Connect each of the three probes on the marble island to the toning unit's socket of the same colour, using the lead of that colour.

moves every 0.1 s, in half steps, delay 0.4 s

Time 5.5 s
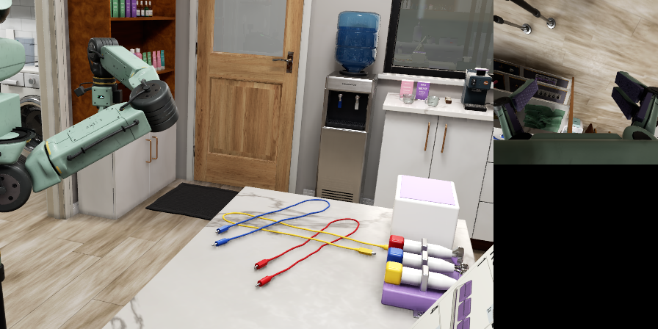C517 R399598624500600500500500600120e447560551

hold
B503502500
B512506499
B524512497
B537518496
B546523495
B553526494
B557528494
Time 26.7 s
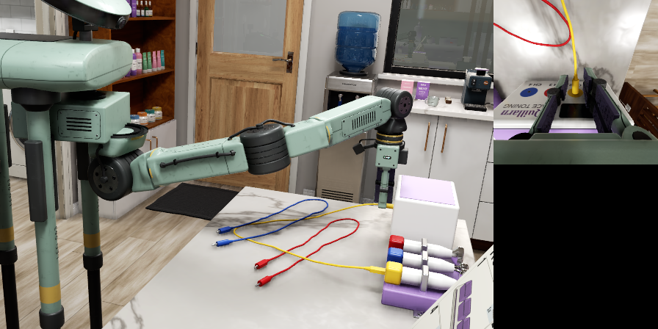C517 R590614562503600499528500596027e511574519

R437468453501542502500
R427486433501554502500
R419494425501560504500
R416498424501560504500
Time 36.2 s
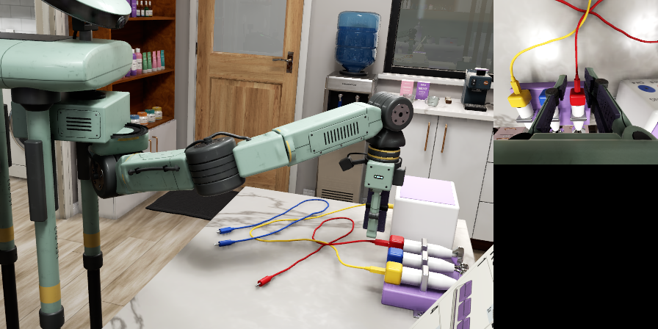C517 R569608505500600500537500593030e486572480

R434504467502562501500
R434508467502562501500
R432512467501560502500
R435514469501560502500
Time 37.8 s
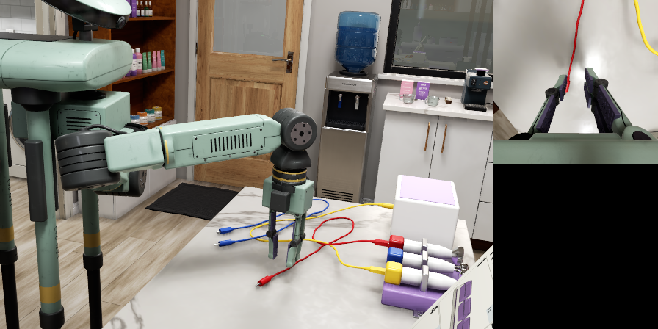C517 R521616482500600500588500452030e434566459

hold
R500500500500500500500
R500502500500500500492
R500516500
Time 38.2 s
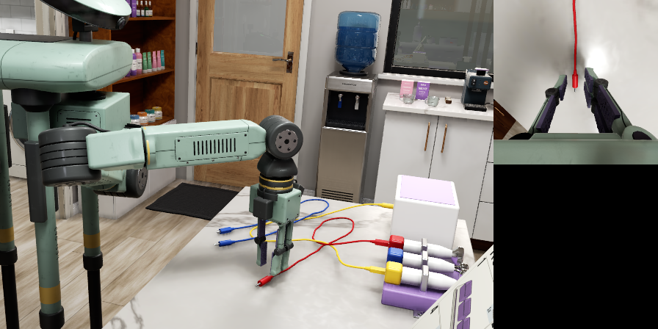C517 R515619480500600500578500438030e428566459

R500532500
R500534500
R500526500
hold
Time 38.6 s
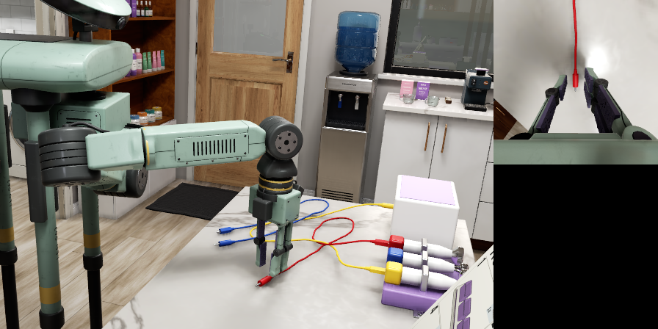C517 R515619480500600500578500437030e428566459

R500504500
hold
R500500500500500500478
hold
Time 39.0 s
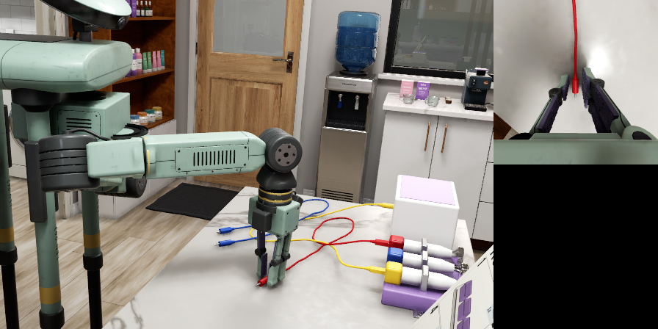C517 R515625480500600500578500438022e428568458

hold
hold
hold
hold
hold
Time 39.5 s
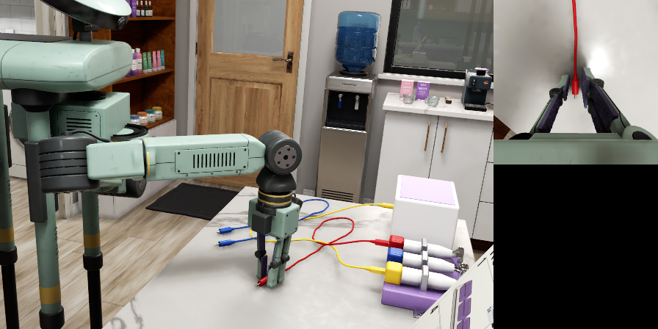C517 R515625480500600500578500438019e428569458

hold
hold
hold
R501474502500494500500
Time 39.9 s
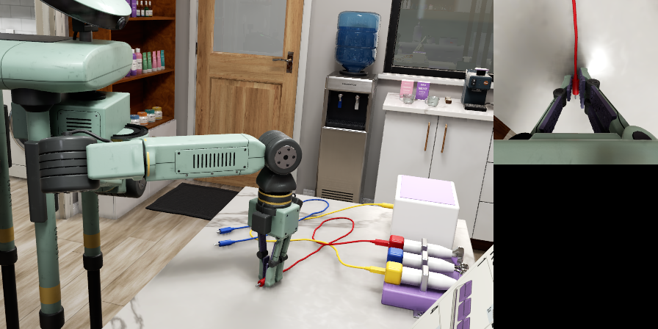C517 R515625480500600500578500438011e428569458

R504448507500486500500
R518432526500470500500
R535436548500456500500
R553452570500446500500
R564468588500440500500
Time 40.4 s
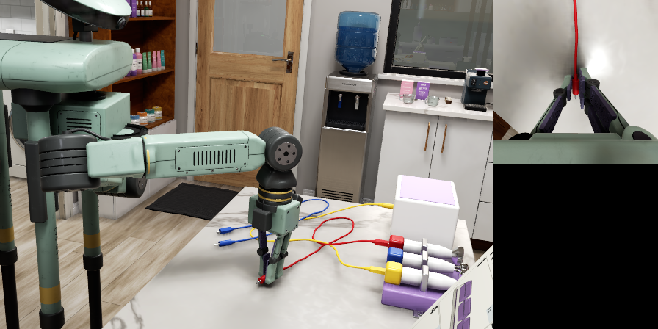C517 R516622480500600500580500440011e428568458

R571486596500438500500
R570496594499440498500
R570500594499440498500
R571500596501440498500
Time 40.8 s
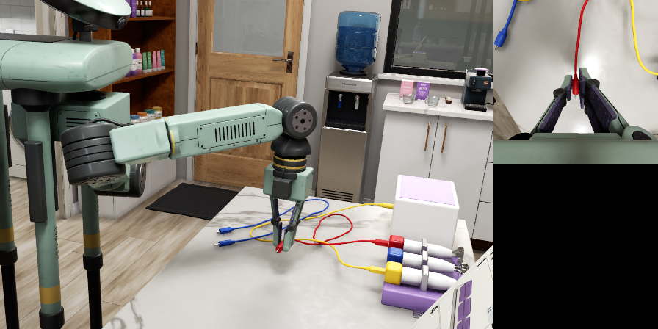C517 R524610491500600500595500469011e437564460

R571500596502440499500
R571500596502440499500
R571500596499440498500
R571500596499438498500
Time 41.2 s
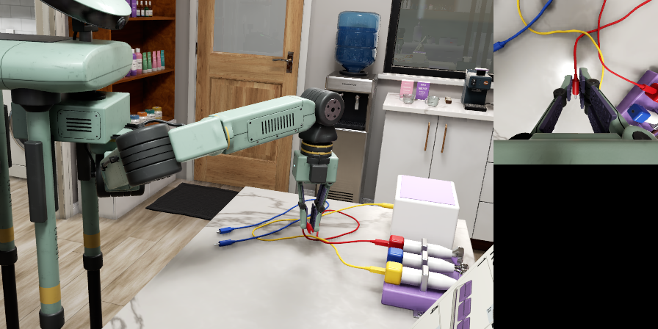C517 R539609511499600499599501513011e459565466

R570502594501440498500
R570502594501440498500
R570504586501440498500
R568506570499442498500
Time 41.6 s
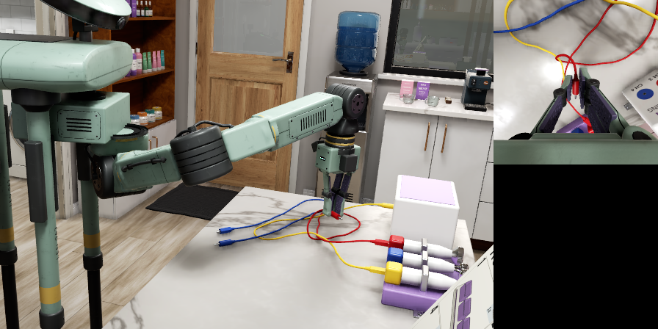C517 R554609532499600499584501554011e481567477

R562516543501450498500
R556522515501460498500
R547522497501474498500
R535518492
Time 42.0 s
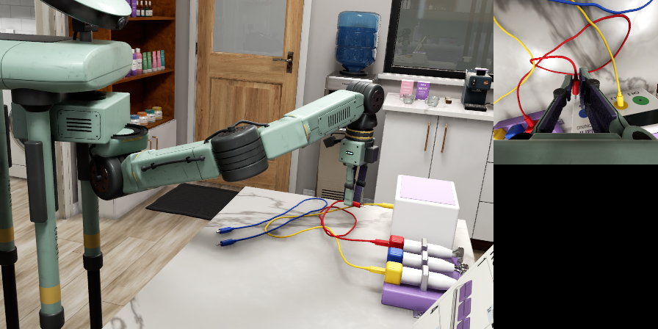C517 R568609551499600500553501585011e498570494

R521512492
R507504496499500498500
hold
hold
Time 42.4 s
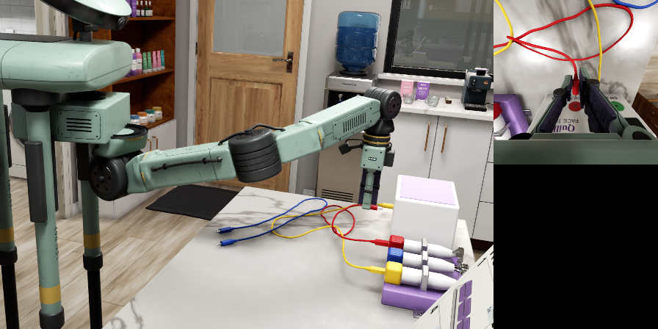C517 R579613554499600500529500596011e506573505

hold
hold
R509500495
R517500493500498500500
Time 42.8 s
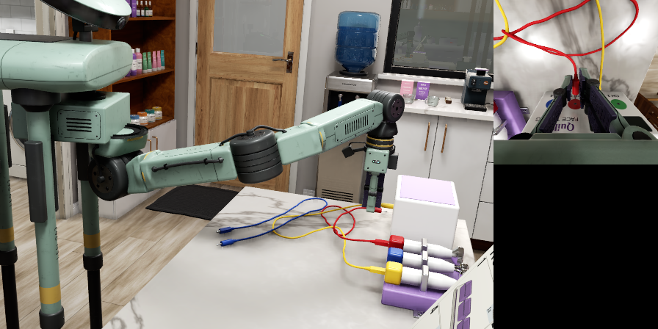C517 R581614553500600500529500596011e506574506

R519502495
R517502495
R521500494
R524498491
R526500490
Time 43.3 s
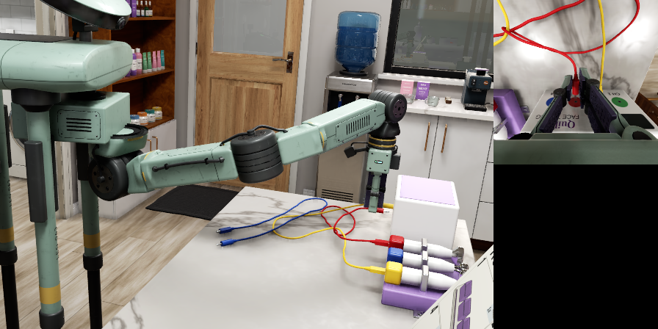C517 R582614553500600500529500596011e507574507

R524500491
hold
hold
R506500498
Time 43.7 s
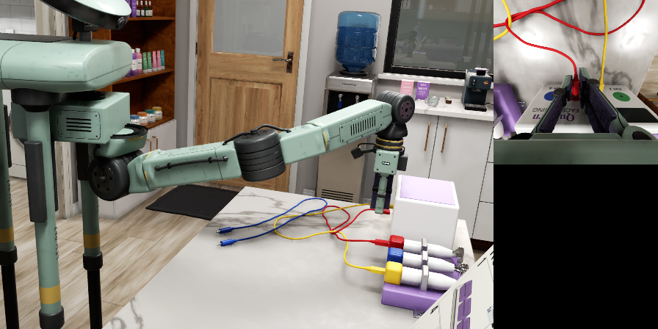C517 R586614552499600500528500596011e509575511

R498500501
R496500499
hold
hold
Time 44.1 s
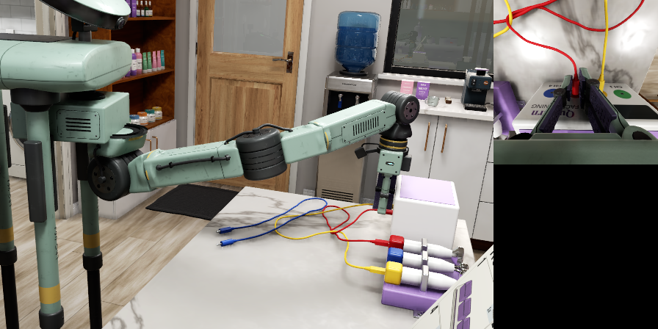C517 R587614551498600500528500596011e510575513

R498500499500500500515
hold
hold
hold
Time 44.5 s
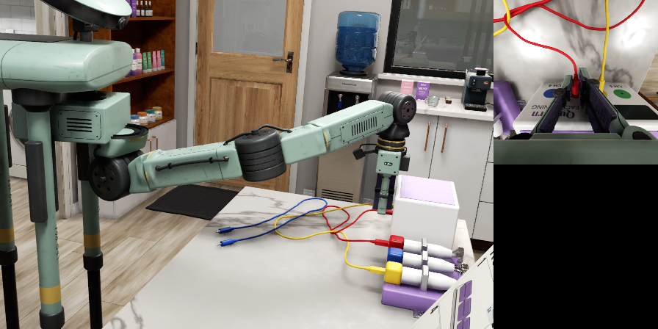C517 R587615551500600500528500596011e509575511

hold
hold
R492476502500504500504
R482456503500510500500
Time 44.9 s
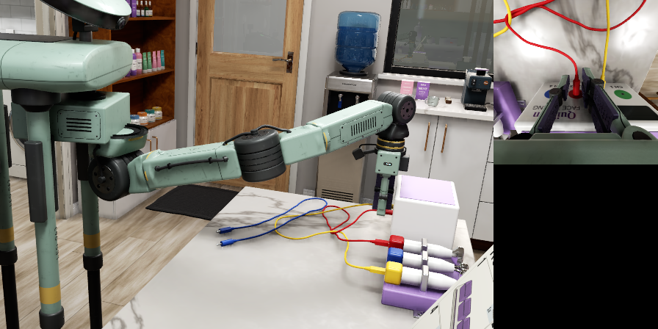C517 R587615551500600500528500596026e508575510

R462454496500524500500
R444468487498540501500
R428482475501552502500
R421492470501556502500
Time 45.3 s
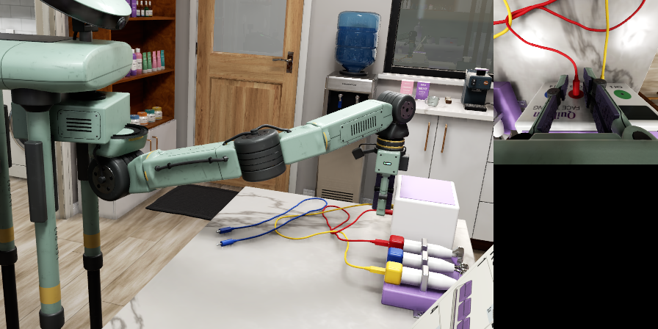C517 R586613551500600500529500596027e508574510

R416498468501558502500e444480427
R417500470501558502500
R414500468501560502500
R416500468501558502500
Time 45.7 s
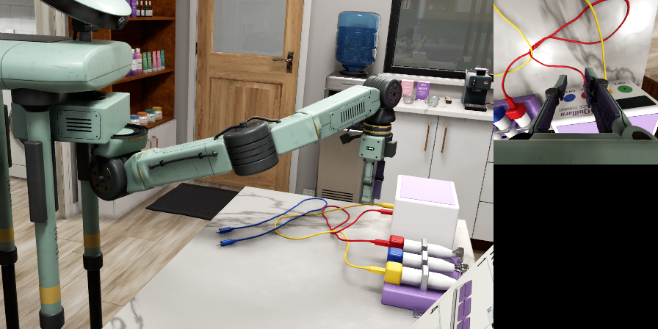C517 R576606549501600500552500585030e502569502

R416500468501558502500
R416500468501558502500
R414500468501560502500
R414502468501558504500e429494454
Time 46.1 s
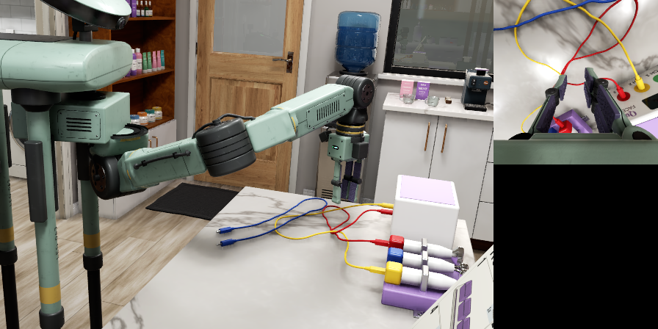C517 R558605543501600499582500557030e490565487

R416506468501558504500e435512454
R416510468501560502500
R417516470501560502500
R419520471501558502500
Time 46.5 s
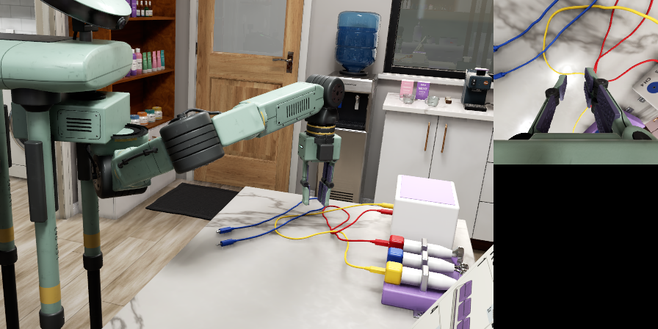C517 R541605536501600499598499518030e475561476

R421526470501558502500e429522464
R428528473501558502500e434530467
R435528477501558502500
R443526481501556502500
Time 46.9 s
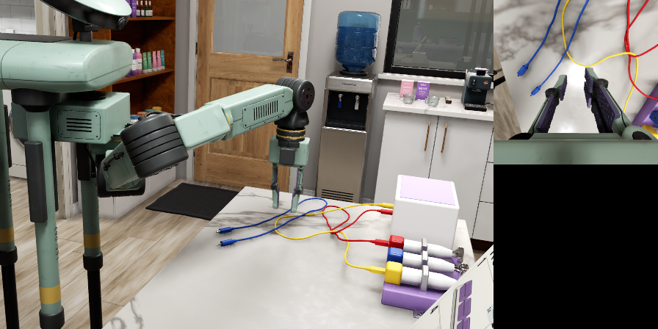C517 R523607530501600499597499477030e459561468

R449524483500550500500
R456524485500542500500e451514489
R465520487501528502500e472534483
R470516490501516502500e479534485
